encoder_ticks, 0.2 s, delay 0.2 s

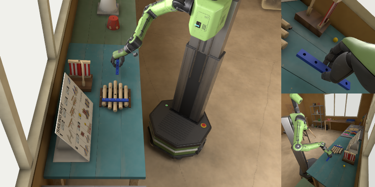R joints -28 47 113 -67 81, 339 -440 61, 4 -5 -100, 62 -78 6, 15, tips 14 29 125, 24 60 125, 6 59 126, -10 42 59. Torso joints 803. Base. Camera 1653 497 1482, -61 -33 -72, -56 83 8
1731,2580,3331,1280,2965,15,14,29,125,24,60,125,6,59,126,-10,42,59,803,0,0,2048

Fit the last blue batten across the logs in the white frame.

1656,2698,3321,1441,2947,1,16,43,121,22,53,123,6,52,123,-10,43,56,803,0,0,2048
